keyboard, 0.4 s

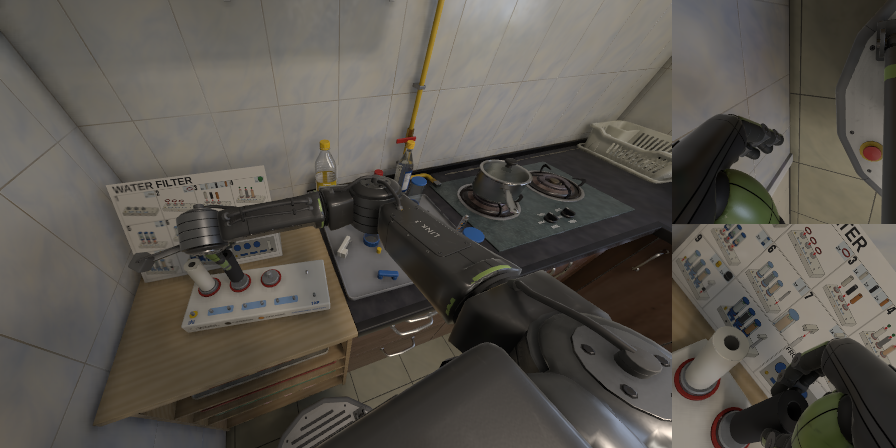R -277 459 333, 3 100 3, -54 -1 84, 28, tips 15 26 124, 23 67 125, 6 70 125, -10 42 56, -22 42 51. L -234 957 -184, 54 61 -59, 69 -71 -10, 96, tips 15 12 123, 21 -106 124, 4 -106 125, -13 -107 122, -28 -104 102. Base. Head -25 45. Camera 1443, 0 71 71, 100 0 0

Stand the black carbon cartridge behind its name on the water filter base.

R> f10 x15 middle 0 -1 0 ring 0 1 -1
